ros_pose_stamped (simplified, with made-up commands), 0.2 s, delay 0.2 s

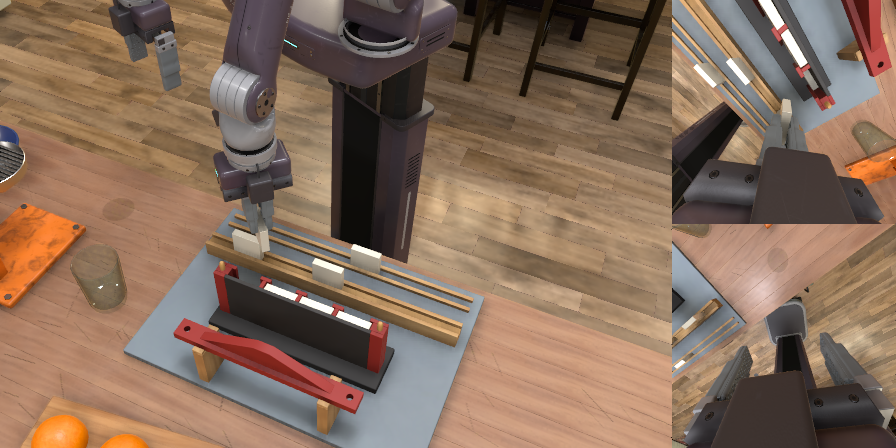R 349 -28 258, 0 0 -100, 0 -100 0, 94. L 382 290 177, -1 2 -100, 93 -37 -1, 11. Base. Camera 738 855 892, -45 -50 -74, -76 66 1
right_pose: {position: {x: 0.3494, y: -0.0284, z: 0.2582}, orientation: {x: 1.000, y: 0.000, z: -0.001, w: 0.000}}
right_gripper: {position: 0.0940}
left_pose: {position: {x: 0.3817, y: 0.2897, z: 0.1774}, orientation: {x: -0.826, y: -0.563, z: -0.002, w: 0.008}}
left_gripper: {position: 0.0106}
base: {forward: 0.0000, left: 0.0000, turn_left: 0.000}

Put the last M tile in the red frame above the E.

right_pose: {position: {x: 0.3495, y: -0.0284, z: 0.2582}, orientation: {x: 1.000, y: 0.000, z: -0.001, w: 0.001}}
left_pose: {position: {x: 0.4278, y: 0.3184, z: 0.1821}, orientation: {x: -0.554, y: -0.833, z: -0.006, w: 0.008}}
left_gripper: {position: 0.0000}
